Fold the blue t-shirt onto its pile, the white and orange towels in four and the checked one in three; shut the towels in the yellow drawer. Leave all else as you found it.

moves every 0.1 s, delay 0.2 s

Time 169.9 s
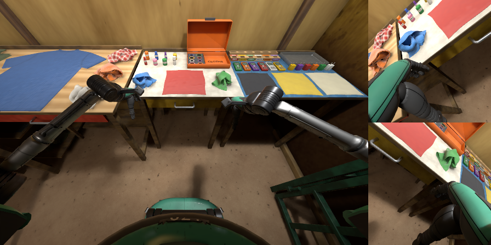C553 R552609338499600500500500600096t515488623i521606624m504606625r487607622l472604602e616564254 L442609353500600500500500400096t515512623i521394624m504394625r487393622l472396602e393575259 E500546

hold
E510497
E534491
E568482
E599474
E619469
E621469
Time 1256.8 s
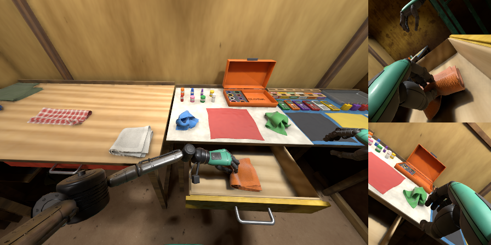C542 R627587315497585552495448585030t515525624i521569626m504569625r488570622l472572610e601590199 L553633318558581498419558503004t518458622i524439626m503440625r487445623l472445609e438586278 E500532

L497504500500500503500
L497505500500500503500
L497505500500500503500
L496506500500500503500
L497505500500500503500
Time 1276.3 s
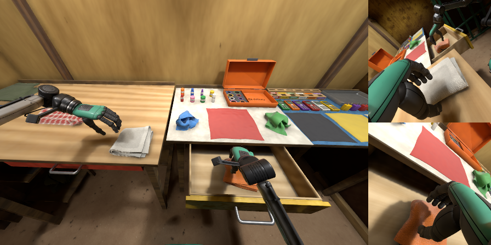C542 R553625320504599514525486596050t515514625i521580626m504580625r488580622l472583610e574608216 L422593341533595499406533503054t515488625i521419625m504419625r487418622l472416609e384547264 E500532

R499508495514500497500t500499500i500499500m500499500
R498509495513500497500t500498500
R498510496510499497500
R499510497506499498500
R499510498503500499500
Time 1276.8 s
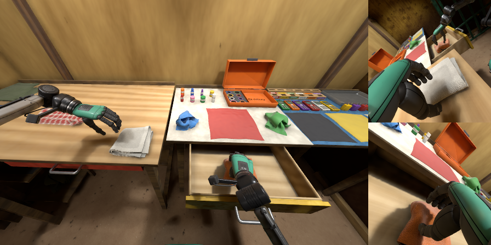C542 R552629319510593536524463590046t515517624i521578626m504578625r488579622l472581610e574605202 L422593341533595499406533503054t515488625i521419625m504419625r487418622l472416609e384547264 E500532

R500510499502500500500e500499496
R500509499e501499498
R500506500501500500500e500500499
R500504500
hold
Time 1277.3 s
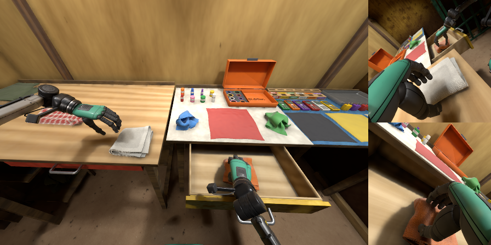C542 R552634318511591541523458588047t515516624i521578626m504578625r488579622l472581610e574604198 L422593341533595499406533503054t515488625i521419625m504419625r487418622l472416609e384547264 E500532

Rt500499500
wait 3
R500501500
R500502501
R500502501499500500500
R500502501
R501503501499500500500
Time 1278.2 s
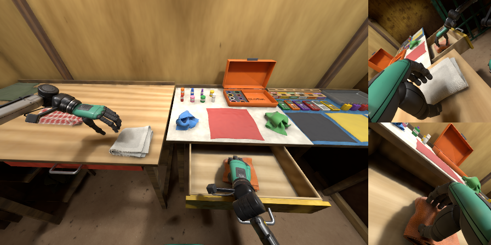C542 R552635318511591541523458588047t515516624i521578626m504578625r488579622l472581610e573604197 L422593341533595499406533503054t515488625i521419625m504419625r487418622l472416609e384547264 E500532

R501504501499500501500
hold
R500503501499500500500
R500503501
hold
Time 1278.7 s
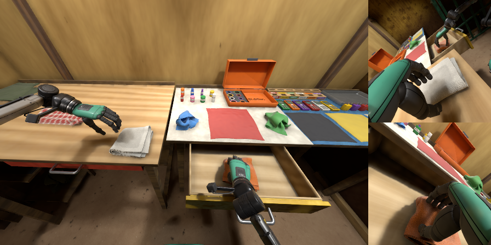C542 R552635319510591539523459588047t515516624i521578626m504578625r488579622l472581610e574604199 L422593341533595499406533503054t515488625i521419625m504419625r487418622l472416609e384547264 E500532

R501503500
hold
Rt501498501
hold
Rt501495501i500503500m500503500r500502500l500503500
R501503501498500500500t501494500
R501504502496501501500r500502500
R501504503494501502500t501493500
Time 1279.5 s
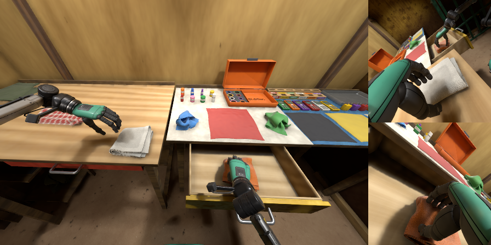C542 R552636319510592538523461589048t515516625i521579626m504579625r488580622l472582610e574604199 L422593341533595499406533503054t515488625i521419625m504419625r487418622l472416609e384547264 E500532

R501504504492500502500t501493500
R502504504490500502500
R502504504490500503500t502489500i500505500m500505500r500504500l500504500
R502504504491500503500t502487500i499507500m500507500r500505500l501503500
R502504504492500502500m500507500l500504499
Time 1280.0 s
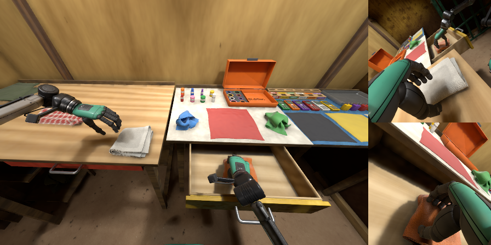C542 R552636320507597525525474593052t515513624i521581626m504581625r487581622l472584610e575606205 L422593341533595499406533503054t515488625i521419625m504419625r487418622l472416609e384547264 E500532

R501504503493500501500t501489499i500505499m500505500
R501504503494500502500t501487499i500504500m500504500r500505500l500504499
R501504503494500502500t501484498i500506500m500506500r500508500l500506498
R501503503495500501500t501486498i500504500m500504500
R501503502497500501500t500490498l500503499
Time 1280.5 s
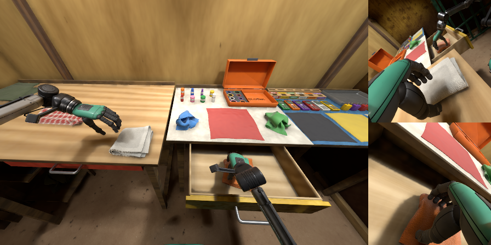C542 R553637322503599512525488596072t516502624i521590625m504589625r487588622l472590609e575607213 L422593341533595499406533503054t515488625i521419625m504419625r487418622l472416609e384547264 E500532

R501503502498500501500t500495499r500501500l500501500
R502503502498501500500t500499500
R501502502498501500500t500501501
R501502502499500500500t499507502i500497500m500499500r500496500l500497501
Rt499514502i500495500m500498500r500493500l500494502
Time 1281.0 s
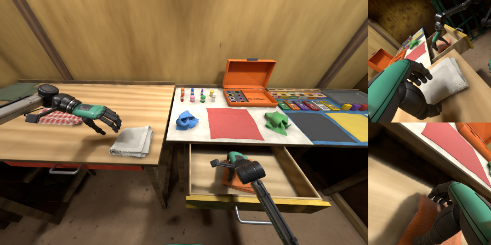C542 R553638323502600506526494596086t516491623i521593625m504592625r487593622l473594607e575608217 L422593341533595499406533503054t515488625i521419625m504419625r487418622l472416609e384547264 E500532

Rt500518502i500493501m500497500
Rm500497500r500496500
Rt500510501m500497500r500497500l500497500
Rt500505500i500499500r500496500l500497500
Rt500502500
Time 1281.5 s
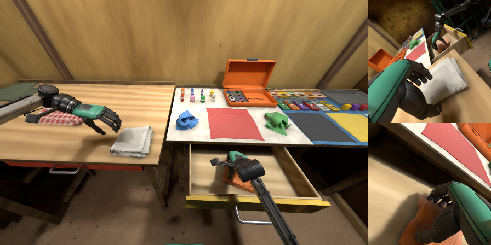C542 R553638323501600505526495597069t515504625i521586626m504589625r487587622l473588609e574608218 L422593341533595499406533503054t515488625i521419625m504419625r487418622l472416609e384547264 E500532

Rl500499500
Rt500501500m500499500r500498500l500498500
R501500500
R501499500t500501500
R500497500
R500495500r500499500
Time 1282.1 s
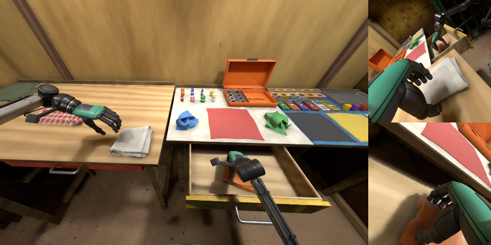C542 R553638323502600505526495597068t515504624i521585626m504587625r487582622l473583609e574608218 L422593341533595499406533503054t515488625i521419625m504419625r487418622l472416609e384547264 E500532

R500493500
R500492499500500500500
R500492499
R500492499t500505500i500498500m500498500
R500493498t501517499i500492499m500495499e504498501
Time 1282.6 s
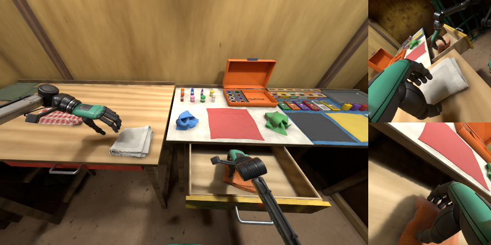C542 R553635323502600505526495596067t515504624i521585626m504587625r488581622l473583609e574608219 L422593341533595499406533503054t515488625i521419625m504419625r487418622l472416609e384547264 E500532

R500493498500499500500t502530497i500485498m500491499r500499500l500499500
R499494498501498500500t500501500i500499500m500498500r500497500l500498500
R499495497501497500500t499496501i500499501m500496501r500496500l500496500
R499495496501496500500t499492501i500502501
R499496496501496500500m500496500
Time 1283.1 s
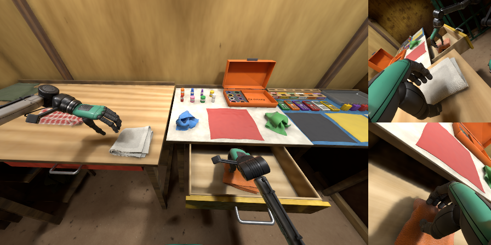C542 R553631322502600506524494597042t516521624i521577625m504581625r488580622l473582609e576608219 L422593341533595499406533503054t515488625i521419625m504419625r487418622l472416609e384547264 E500532

R499498496501496500500t500501500m500497500
R500499496501496499500t500503500i500495500m500496500r500496500l500497500
R500500497t500505500m500495500r500495500l500496500
R499501497501499500500t500501500i500499500m500498500l500496500
R499502497t500509499i500495499m500497500
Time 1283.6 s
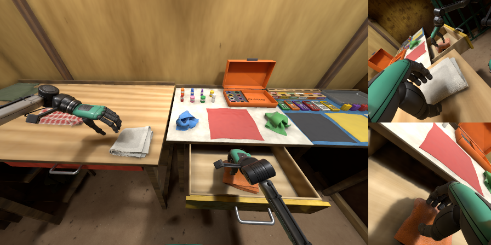C542 R553630320502600508517492598042t515518625i521574626m504576625r488576622l473578609e579607216 L422593341533595499406533503054t515488625i521419625m504419625r487418622l472416609e384547264 E500532

R500502497t500502500i500499500
R500503497t500507499i500495499l500499500
R500505498t500498500i500501500
R499506498
R499506498
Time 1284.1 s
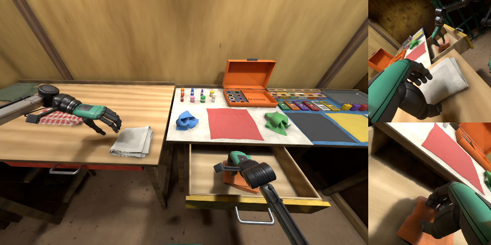C542 R552631319502600509516491598031t516525624i521570625m504572625r488572622l473575609e579606214 L422593341533595499406533503054t515488625i521419625m504419625r487418622l472416609e384547264 E500532

R500507499
R500508499
R500508499
R500508499
R500507499
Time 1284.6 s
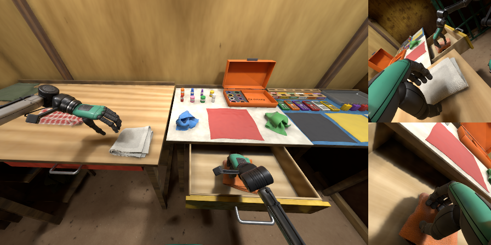C542 R552635318502600509516491598034t515522624i521571625m504572625r488572622l473574609e579606212 L422593341533595499406533503054t515488625i521419625m504419625r487418622l472416609e384547264 E500532

R500507499
R500506500
Ri501501500
hold
R500503500t499499500
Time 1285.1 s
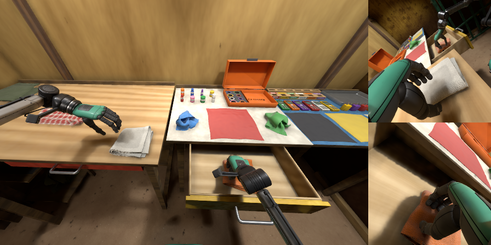C541 R552638318502600509516491598034t515523624i521571625m504572625r488572622l473574609e579606212 L422593341533595499406533503054t515488625i521419625m504419625r487418622l472416609e384547264 E500532

Rt499499501
Ri500501501
Rt499499501
R501503500
R503503501500499500500t499498500
R506503502500498500500
R508503503
R510503503499499500500t499499500
R511503503499498500500m500500501
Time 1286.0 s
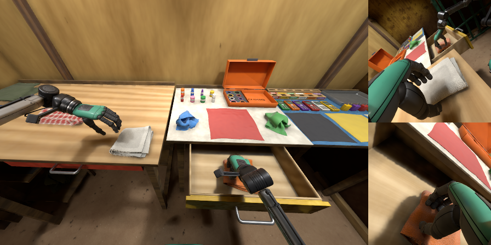C541 R553638319502600509515490598035t515521625i521571626m504572625r488572622l473574609e580606212 L422593341533595499406533503054t515488625i521419625m504419625r487418622l472416609e385547264 E500532

R511503503i500502500
R512503504500499500500
R512503504500498500500t498500500
R511503504i500502500
R511503504500499499500m500501500r500500499
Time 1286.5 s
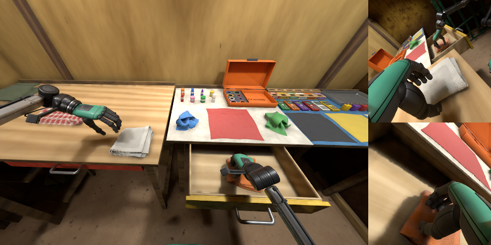C541 R558638321501600509512491599035t516521625i521571626m504571626r488572622l473574609e583605213 L422593341533595499406533503054t515488625i521419625m504419625r487418622l472416609e385547264 E500532

R511503504500498499500
R511503504
R511502504499499500500r500500501
R511502504499498500500t498500499r500500501
R511503504
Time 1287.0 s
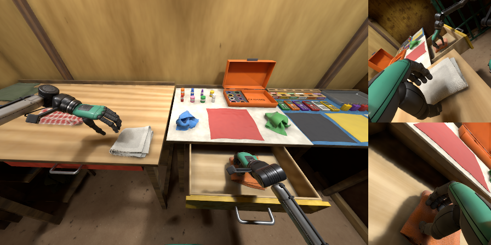C541 R563638323501600509510491599035t516521625i521572625m504571625r488572621l473574609e587603214 L422593341533595499406533503054t515488625i521419625m504419625r487418622l472416609e385547264 E500532

R511503505500499500500
R511502505500498500500t498500500i500501500
R511502505m499501500
R510502504500499500500i500499500m499500500r500497500l500497500
R510502504500498500500t500505500i500497500m500498500r500494500l500494500
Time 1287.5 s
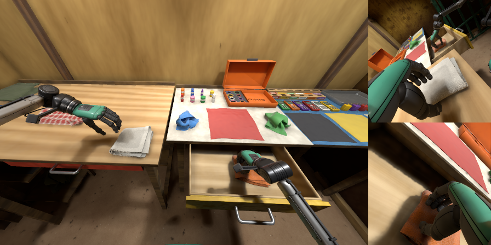C542 R568638325500600509506491599035t515522624i521572625m504572625r488572622l473574609e590602215 L422593341533595499406533503054t515488625i521419625m504419625r487418622l472416609e385547264 E500532

R511502505t501506499i500496499
R511502505500499500500m500498500r500495500l500496500
R510502504500498500500t500502500i500498500m500499500r500496500l500497500
R510502504t499500500
R510502505500499499500t499499501i500500501
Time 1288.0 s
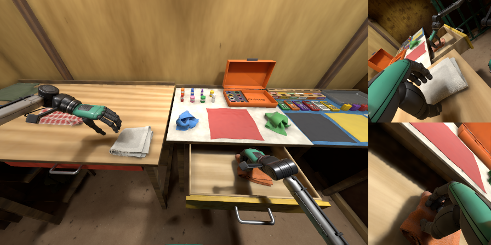C542 R572638327500600509504491600027t516527623i521568624m504568625r488566622l473568609e593600217 L422593341533595499406533503054t515488625i521419625m504419625r487418622l472416609e385547264 E500532

R510501505500499499500r500498500l500498500
R510501505499498500500
R511502505499498500500m500500501r500498500l500498500
R510502505i500499500
R509502504500499500500
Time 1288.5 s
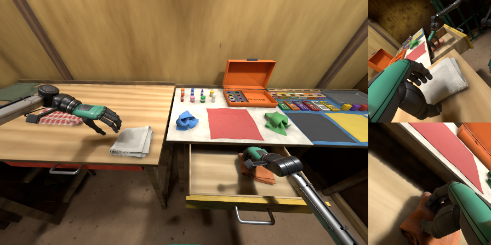C542 R577638330500600509500491600027t516525624i521568625m504567624r488564622l472565609e596598219 L422593341533595499406533503054t515488625i521419625m504419625r487418622l472416609e385547264 E500532

R508502504500498500500r500498500l500499500
R507502503m500500501
hold
Rl500499500
R502502500t499501500
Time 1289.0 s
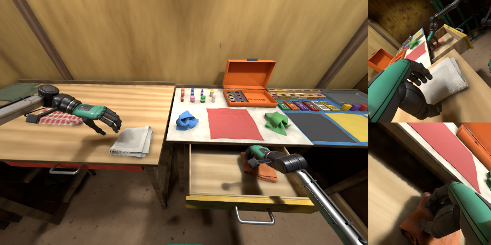C542 R581638332500600509498491600026t516525624i521566625m504565625r488562622l472564609e598597220 L422593341533595499406533503054t515488625i521419625m504419625r487418622l472416609e385547264 E500532

hold
Rr500499499
Ri500499500
R501501500
R501500499r500499500
R502497498l500499500
R502494497t499501500m499500500
R502490497m500500499r500501500l500501500
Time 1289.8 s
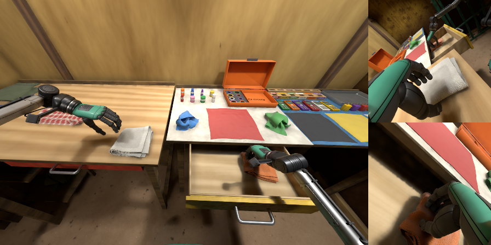C542 R581638331500600509498491600025t516526624i521566625m504565625r488561622l472563609e599597220 L422593341533595499406533503054t515488625i521419625m504419625r487418622l472416609e385547264 E500532

R502488496t499500500i500502500m500502500r500504500l500505500
R502488496501500500500t500498500i500503500m500504500r500508500l500508500
R502489495502500500500t500498500i500503500r500508500l500508500
R503489494502500500500i500502500m500502500
R504489494502500500500r500502500
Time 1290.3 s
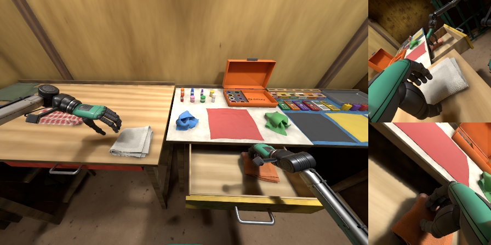C542 R582632329500600510498490599028t515525624i521568625m504568625r488566622l472568609e600595219 L422593341533595499406533503054t515488625i521419625m504419625r487418622l472416609e384547264 E500532

R505490493502500500500
R505491493502500500500t500502500m500499500r500499500l500499500
R505491493502500500500t500505500i500496500m500495500r500495500l500495500
R506491493502500500500
R506491493t500501500i500498500m500499500
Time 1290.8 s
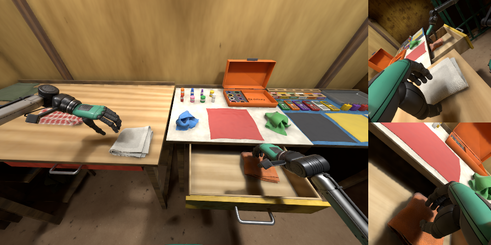C542 R584627326500599514498486599029t515525624i521569625m504569625r488569622l472571609e602593214 L422593341533595499406533503054t515488625i521419625m504419625r487418622l472416609e384547264 E500532

R507492493501501500500t500507498i500497499m500498499
R507492493501502500500t500499500i500501500m500499500
R507493492501502500500t500505499i500497500m500498500
R508493492501501500500t501509498i500495499m500497499
R508492493502501500500t501512497i500493499m500497499
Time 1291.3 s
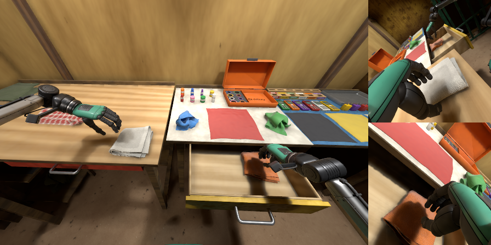C542 R588622322500599516500484599019t515531624i521565625m504564625r488565622l472567609e603591209 L422593341533595499406533503054t515488625i521419625m504419625r487418622l472416609e384547264 E500532

R508493493t500496501i500501500m500501500
R508493493501502500500i500504501
R508493493501502500500
R507494493
R505496495501501500500
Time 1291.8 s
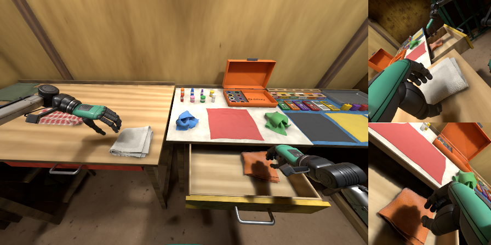C542 R592619318501598519503481598017t515532624i521563625m504564625r488565622l472567609e603590203 L422593341533595499406533503054t515488625i521419625m504419625r487418622l472416609e384547264 E500532

R504497497
hold
hold
R500501500t500501500r500499500l500498500
R500503500t500505500i500496500m500496500r500495500l500494500
R499505499499500500500
